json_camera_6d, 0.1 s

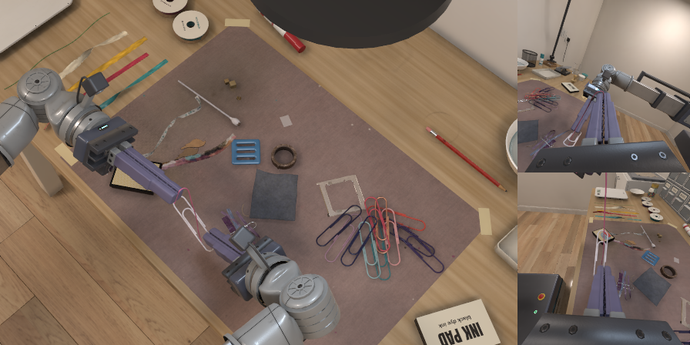R -67 98 1020, -54 -27 80, 75 -59 31, 1. L -117 26 908, 79 57 -25, -52 39 -76, 1. Camera 1046, 1 -46 -89
{"right": {"position": [-0.067, 0.098, 1.020], "rotation": [-0.385, -0.761, -0.521, 0.747, -0.589, 0.308], "gripper": 0.001}, "left": {"position": [-0.117, 0.026, 0.908], "rotation": [0.333, -0.729, -0.598, -0.522, 0.386, -0.761], "gripper": 0.001}}

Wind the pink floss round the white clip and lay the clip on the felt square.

{"right": {"position": [-0.062, 0.094, 1.023], "rotation": [-0.386, -0.761, -0.521, 0.747, -0.589, 0.308], "gripper": 0.003}, "left": {"position": [-0.134, 0.044, 0.908], "rotation": [0.348, -0.701, -0.623, -0.514, 0.413, -0.752], "gripper": 0.005}}
